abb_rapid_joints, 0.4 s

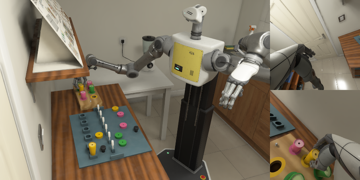R joints 4 39 32 90 43 -78 -14, 491 -702 980, 0 1 -100, 99 -17 0, 32, tips 15 27 134, 25 75 135, 7 74 135, -11 47 60. L joints 29 93 12 117 91 -93 36, 510 483 1426, 0 0 -100, -100 0 0, 104, tips 9 10 133, 25 -112 135, 7 -113 135, -11 -113 131. Torso joints 880. Base. Camera 1328 794 1901, -60 -63 -49, -73 68 2
T_ROB_R: MoveAbsJ [4.5,39.3,32.3,90.5,42.8,-78.0,-14.2], vmax, fine, tool0;
T_ROB_R: g_MoveTo 31.7;
T_ROB_R: Set_thumb [14.6,26.6,133.9];
T_ROB_R: Set_index [25.2,75.0,135.3];
T_ROB_R: Set_middle [6.7,73.9,134.6];
T_ROB_R: Set_ring [-10.7,47.0,60.2];
T_ROB_L: MoveAbsJ [29.2,92.9,12.2,117.3,91.1,-93.2,35.7], vmax, fine, tool0;
T_ROB_L: g_MoveTo 103.7;
T_ROB_L: Set_thumb [8.8,9.9,133.1];
T_ROB_L: Set_index [24.9,-112.5,134.8];
T_ROB_L: Set_middle [6.5,-112.6,135.3];
T_ROB_L: Set_ring [-11.4,-113.3,131.3];
Set_torso [879.6];
Set_base [0.0,0.0,0.0];

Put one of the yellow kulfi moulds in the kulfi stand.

T_ROB_R: MoveAbsJ [4.1,38.1,31.5,88.5,42.3,-75.2,-15.6], vmax, fine, tool0;
T_ROB_R: g_MoveTo 16.8;
T_ROB_R: Set_thumb [16.4,47.2,128.3];
T_ROB_R: Set_index [23.6,62.7,132.3];
T_ROB_R: Set_middle [6.4,65.7,132.1];
T_ROB_L: MoveAbsJ [29.2,92.8,12.2,117.3,91.1,-93.2,35.7], vmax, fine, tool0;
Set_base [-0.1,0.0,0.0];
